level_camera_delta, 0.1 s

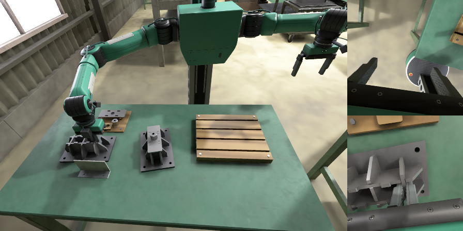R -375 602 495, -1 100 -1, 100 1 -2, 6. L 565 427 697, -1 100 1, -100 0 -3, 110. Base. Camera 1476, -4 68 73, 100 6 0

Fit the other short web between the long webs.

R501508501500500499514 L499500498500500500500 B500500500
